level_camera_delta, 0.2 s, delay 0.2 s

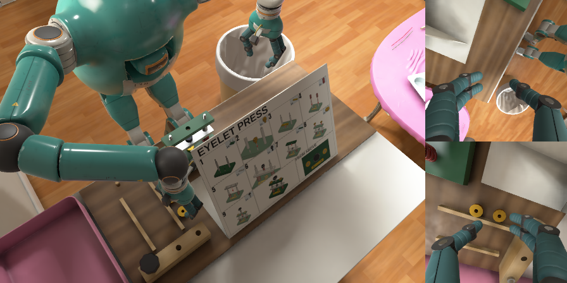R -82 831 297, -1 100 1, 86 1 -51, 47, tips 0 -32 146, 12 31 147, -12 31 147. L 137 686 680, 0 100 0, -85 0 52, 46, tips 0 32 145, 12 -31 146, -12 -31 146. Base. Camera 900, 0 86 51, 100 -1 0

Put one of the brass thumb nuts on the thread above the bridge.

R505524497499503499499t500500500i500500500m500500500 L500500500500500500501t500499500i500500500m500500500
